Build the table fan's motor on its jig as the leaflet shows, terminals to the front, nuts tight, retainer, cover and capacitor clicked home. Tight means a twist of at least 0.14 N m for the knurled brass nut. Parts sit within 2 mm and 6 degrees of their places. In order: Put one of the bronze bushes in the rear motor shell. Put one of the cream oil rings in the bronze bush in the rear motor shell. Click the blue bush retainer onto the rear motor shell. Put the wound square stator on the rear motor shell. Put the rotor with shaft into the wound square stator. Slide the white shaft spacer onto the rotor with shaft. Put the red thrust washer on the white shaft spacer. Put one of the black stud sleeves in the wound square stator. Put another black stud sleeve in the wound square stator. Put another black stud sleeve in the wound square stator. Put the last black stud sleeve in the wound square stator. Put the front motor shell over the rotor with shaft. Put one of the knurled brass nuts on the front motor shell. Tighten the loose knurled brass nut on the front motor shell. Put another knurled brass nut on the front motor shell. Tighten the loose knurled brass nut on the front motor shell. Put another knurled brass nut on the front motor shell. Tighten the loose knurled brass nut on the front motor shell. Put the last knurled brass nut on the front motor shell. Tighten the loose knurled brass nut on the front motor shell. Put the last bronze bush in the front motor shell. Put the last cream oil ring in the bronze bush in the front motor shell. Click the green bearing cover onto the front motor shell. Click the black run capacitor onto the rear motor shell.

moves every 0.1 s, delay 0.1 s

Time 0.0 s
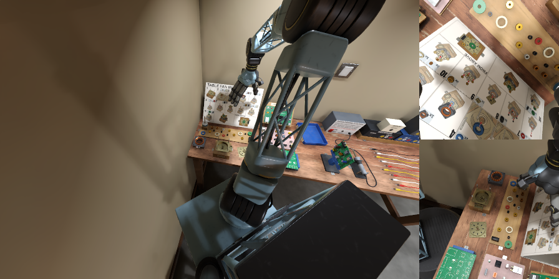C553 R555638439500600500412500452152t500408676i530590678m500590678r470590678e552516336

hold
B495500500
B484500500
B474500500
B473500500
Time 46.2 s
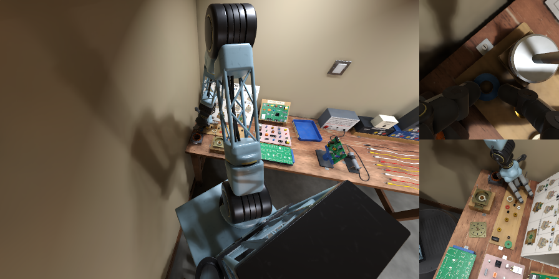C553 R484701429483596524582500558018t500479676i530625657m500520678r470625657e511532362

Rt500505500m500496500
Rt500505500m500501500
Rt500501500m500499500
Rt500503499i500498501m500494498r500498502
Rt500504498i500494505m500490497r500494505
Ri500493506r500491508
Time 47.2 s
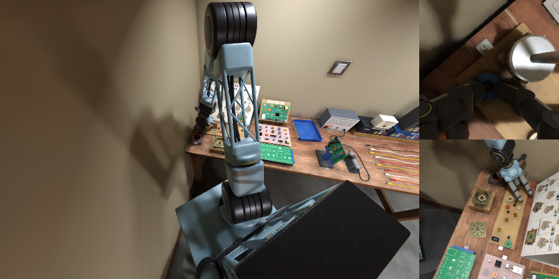C553 R484698428483596524582500558012t500482676i530615665m500518678r470615665e510530359

R515454483500498500500i500492505r500498501
R524464474499490499500i500492505e516474461
R530474466499482499500i500492505e524478467
R534481462499480500500i500492505e529481470
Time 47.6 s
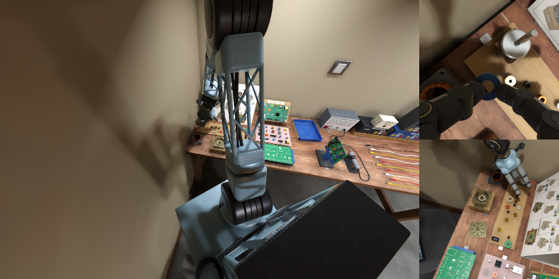C553 R489680422482596523578500562012t500482676i530606671m500518678r470604673e512518342

R537482460499481501500
R537482459499482500500
R537482459500482500500
R536489460499482500500
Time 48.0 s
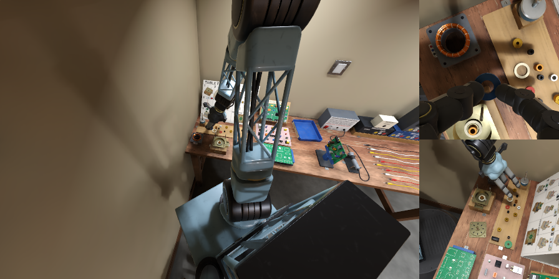C553 R504672405476596517558500581012t500482676i530598675m500518678r470603673e524510328

R534500463499483500500
R523521475499489500500
R511539488499495500500
R504542496
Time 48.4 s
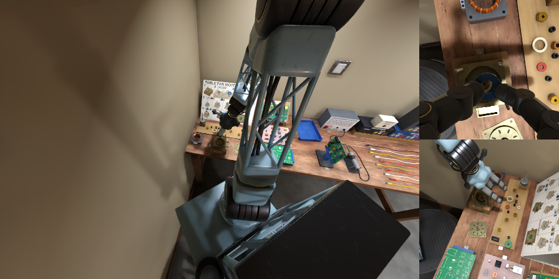C553 R517672391472595512539499592012t500482676i530598676m500517678r470603673e532508322

R501533499
R500517498
R500506499
hold
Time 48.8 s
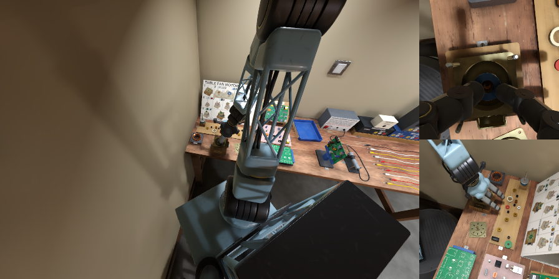C553 R518686390472595511538501593012t500482676i530598676m500517678r470603673e537514335

hold
R500500500
R500502500
R500503499
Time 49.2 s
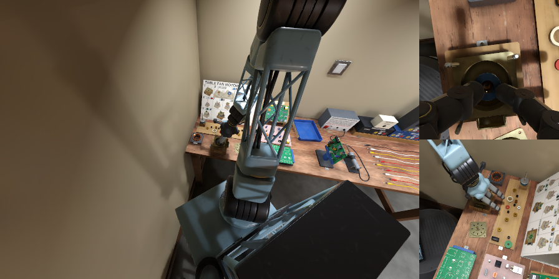C553 R518686390473596511538500593012t500482676i530598676m500517678r470603673e537514335

R500504499
R500504500
R500504500
R501504500
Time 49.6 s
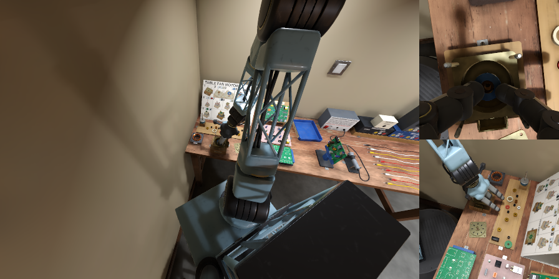C553 R518687389472596511538500593012t500482676i530598676m500517678r470603673e538514337

R500505500
R500504500
R500503500
R500500500
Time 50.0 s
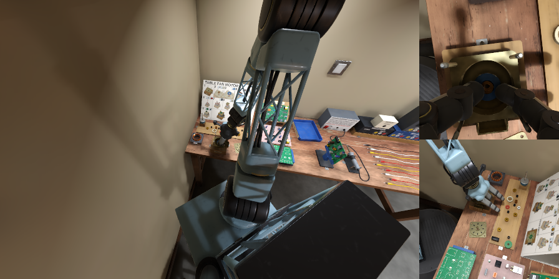C553 R518689389472596511538500593012t500482676i530598676m500517678r470603673e539516339

hold
hold
hold
hold
hold
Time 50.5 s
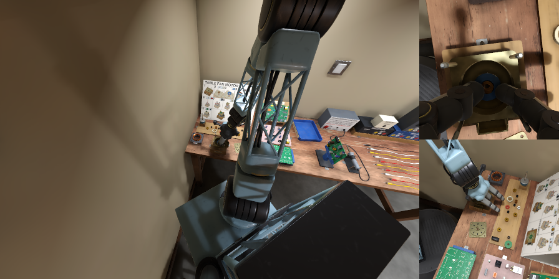C553 R518689389472596511538500593012t500482676i530598676m500517678r470603673e539516339

Rt500508497i500502498m500487495r500506496
R500500499t500516493i500504497m500475488r500508495
Rt500525488i500502498m500463480
R500502500i500498501m500462479r500505497
R500504500i500496502r500501499
R500505500t500525487i500496502r500499501
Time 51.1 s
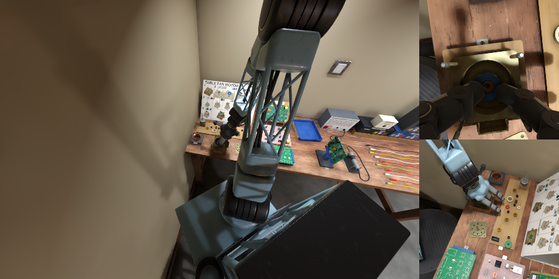C553 R518689389472596511538500593012t500482676i530600674m500517678r470610669e539516339

R500507500i500497501r500499501
R500508500i500498501r500497502
R500510500r500499501
R500511500
